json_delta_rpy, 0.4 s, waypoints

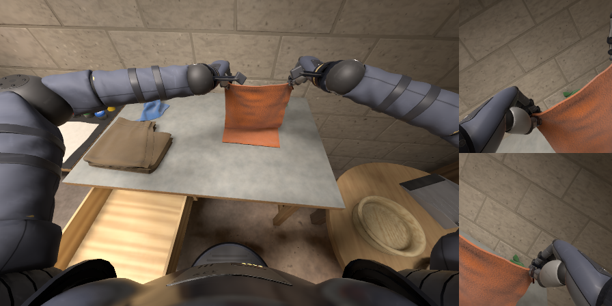R 662 -223 1081, 51 14 -85, 86 -3 51, 0, tips 16 44 124, 20 52 126, 4 46 125, -12 47 122, -28 50 110. L 682 4 1059, 47 -23 -85, -85 13 -51, 0, tips 14 -41 125, 22 -52 126, 2 -50 125, -13 -47 122, -28 -49 109. Base. Head 0 53. Camera 125 0 1365, 61 0 -80, 0 -100 0

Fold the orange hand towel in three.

{"right": {"position": {"x": -0.4, "y": 0.0, "z": 0.3}, "rotation": {"roll": 0.0, "pitch": 0.0, "yaw": -0.1}, "thumb": {"thumb_x": 3.7, "thumb_y": 30.8, "thumb_z": -17.2}, "index": {"index_x": -1.6, "index_y": -20.6, "index_z": -9.9}, "middle": {"middle_x": 0.6, "middle_y": -9.4, "middle_z": -4.7}, "little": {"little_x": 0.1, "little_y": 0.0, "little_z": 0.0}}, "left": {"position": {"x": -0.4, "y": 0.1, "z": 0.3}, "thumb": {"thumb_x": 5.8, "thumb_y": -35.5, "thumb_z": -19.0}, "index": {"index_x": -3.9, "index_y": 20.9, "index_z": -10.0}, "middle": {"middle_x": 2.6, "middle_y": 9.9, "middle_z": -5.5}, "little": {"little_x": 0.1, "little_y": 0.1, "little_z": -0.1}}, "base": {"forward": 0.2, "left": 0.0, "turn_left": 0.0}, "head": {"pan": -0.1, "tilt": 0.0}}
